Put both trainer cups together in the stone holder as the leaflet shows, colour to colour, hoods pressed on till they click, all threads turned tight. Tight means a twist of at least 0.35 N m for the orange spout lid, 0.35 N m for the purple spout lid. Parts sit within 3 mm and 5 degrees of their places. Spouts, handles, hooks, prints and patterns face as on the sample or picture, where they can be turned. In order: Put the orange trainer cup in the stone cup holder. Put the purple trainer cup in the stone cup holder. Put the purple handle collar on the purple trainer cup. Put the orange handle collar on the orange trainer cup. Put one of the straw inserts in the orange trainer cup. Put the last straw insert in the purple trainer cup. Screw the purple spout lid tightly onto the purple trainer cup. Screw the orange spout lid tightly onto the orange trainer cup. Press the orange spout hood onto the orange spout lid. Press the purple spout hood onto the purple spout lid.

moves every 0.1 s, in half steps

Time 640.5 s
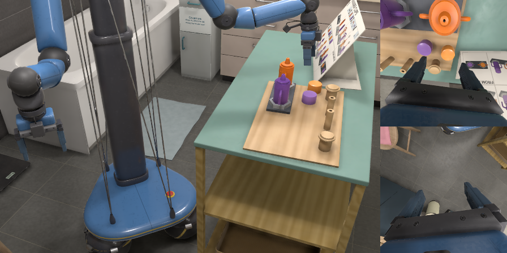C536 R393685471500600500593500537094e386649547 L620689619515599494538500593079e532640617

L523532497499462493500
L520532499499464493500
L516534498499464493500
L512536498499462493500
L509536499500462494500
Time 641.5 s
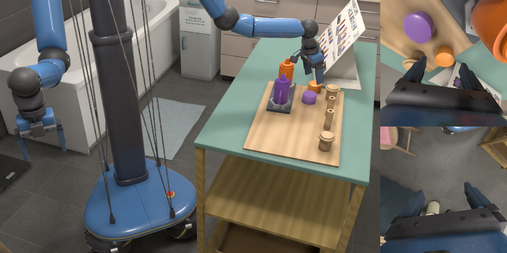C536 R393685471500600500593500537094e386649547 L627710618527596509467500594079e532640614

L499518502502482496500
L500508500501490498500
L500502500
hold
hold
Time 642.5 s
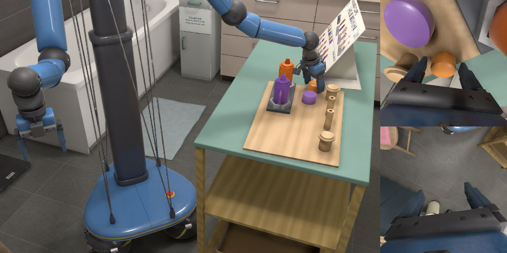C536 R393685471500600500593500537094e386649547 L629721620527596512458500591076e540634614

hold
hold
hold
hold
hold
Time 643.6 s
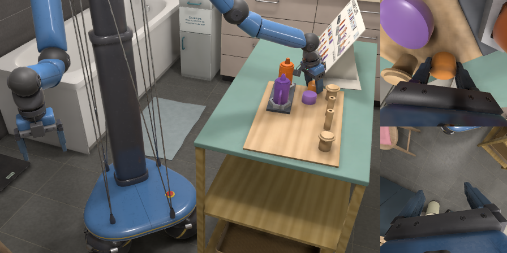C536 R393685471500600500593500537094e386649547 L630722620527596512458500591056e541633614

L500496500
L500482500501498498490
L499462502501496498500
L497434503502490496500
L492412503502482494500
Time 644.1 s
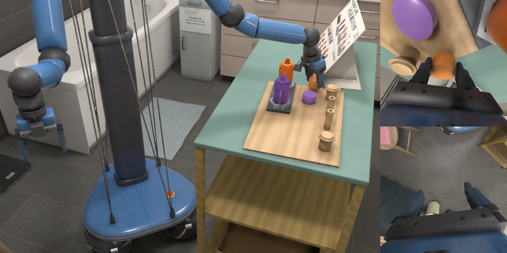C536 R393685471500600500593500537094e386649547 L630716620528595513456500590056e535637614

L484404502505480493500
L477402503505480493500
L465406505505478493500
L451416508507478494500
L432432509507480494500
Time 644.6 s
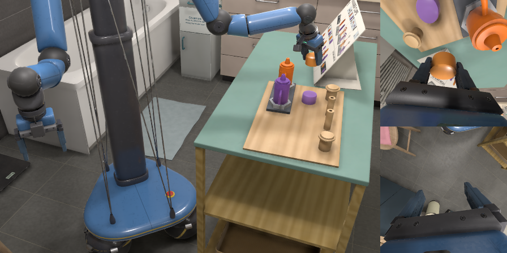C536 R393685471500600500593500537094e386649547 L621688621531592524438500579056e524644612

L416448509504480495500
L411464511506478496500
L414478510506480496500
L434506508506484496500
L460532507505488498500
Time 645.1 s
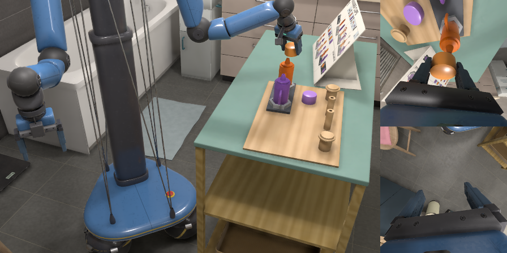C536 R393685471500600500593500537094e386649547 L599680623530589534425500567056e505651612

L483542504
L497542501500498500500
L500526500
hold
hold
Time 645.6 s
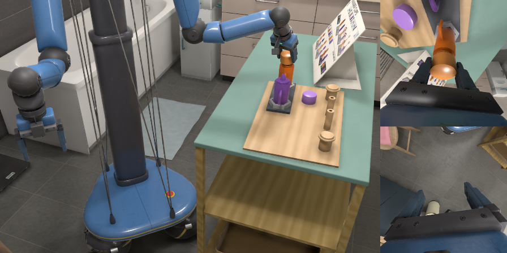C536 R393685471500600500593500537094e386649547 L597688624530589535423500564056e502652612

hold
hold
hold
L503506499
L503512499
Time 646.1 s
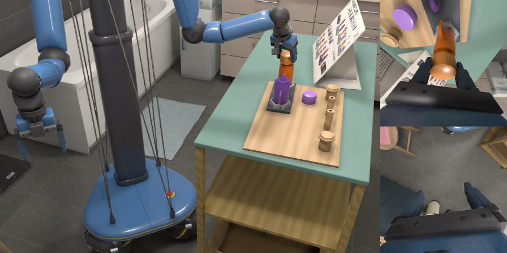C536 R393685471500600500593500537094e386649547 L597689624530589535423500564056e502652612

L500512500
L499510502
L501506503
L504502506497500501500
L506502507491500507500
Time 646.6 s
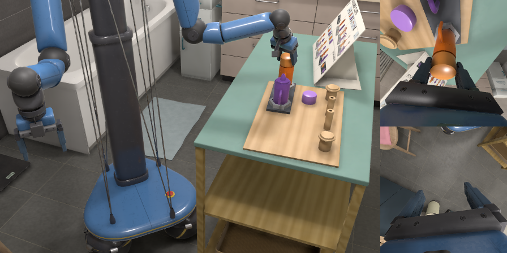C536 R393685471500600500593500537094e386649547 L598691624529589535424500564056e502652613

L503504503486500514500
L501504503483500515500
L501506503484500513500
L500506500491500507500
L499504497
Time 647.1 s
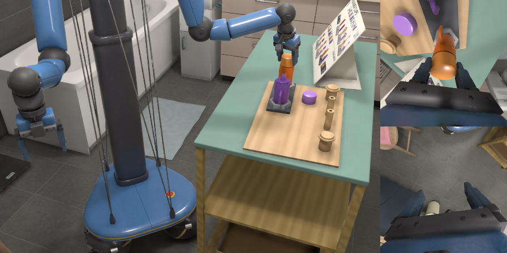C536 R393685471500600500593500537094e386649547 L598692625520595523423500564056e508650614

hold
L498500499
hold
hold
L500512500
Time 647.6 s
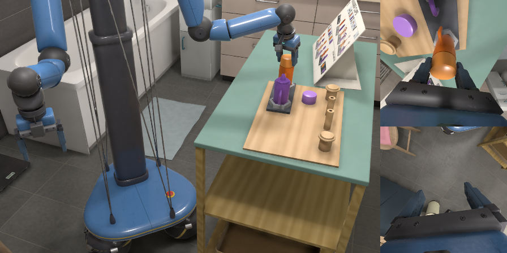C536 R393685471500600500593500537094e386649547 L598693624519595523424500564056e508650614

L500524500
L499532502
L499542502499500502500
L500544500
L500542500
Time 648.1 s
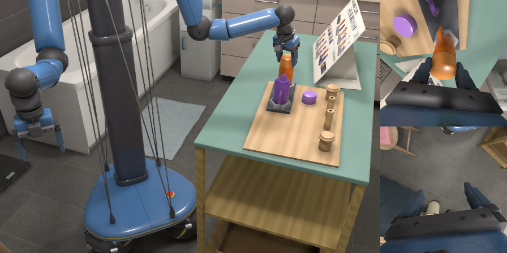C536 R392685471501600500593499537094e386649547 L598693624520595523424501564056e508650614

L500530500
L499516502
L499504502
L500496500
L500494500
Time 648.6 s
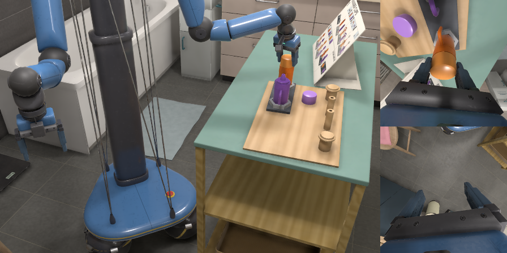C536 R394685471500600500593500537094e386649547 L598693624519596523424500564056e508650614

hold
hold
hold
L500498500
hold
